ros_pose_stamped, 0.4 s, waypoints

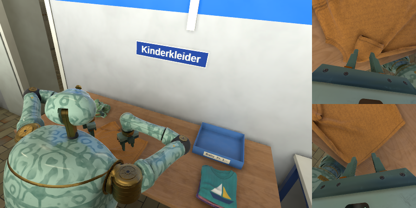R 417 -39 916, 11 9 -99, 85 -52 5, 44. L 418 232 882, -3 -5 -100, -58 -81 6, 35. Base. Camera -229 -463 1665, 80 33 -51, 42 -91 6
right_pose: {position: {x: 0.4169, y: -0.0388, z: 0.9164}, orientation: {x: -0.868, y: -0.491, z: -0.070, w: 0.011}}
right_gripper: {position: 0.0445}
left_pose: {position: {x: 0.4183, y: 0.2316, z: 0.8822}, orientation: {x: 0.951, y: -0.307, z: -0.009, w: 0.028}}
left_gripper: {position: 0.0346}
base: {forward: 0.0000, left: 0.0000, turn_left: 0.000}

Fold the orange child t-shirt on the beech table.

right_pose: {position: {x: 0.3467, y: -0.0517, z: 0.8744}, orientation: {x: -0.730, y: -0.682, z: -0.039, w: -0.029}}
left_pose: {position: {x: 0.4390, y: 0.2286, z: 0.8658}, orientation: {x: 0.914, y: -0.405, z: 0.000, w: 0.004}}
base: {forward: -0.0001, left: -0.0002, turn_left: 0.000}
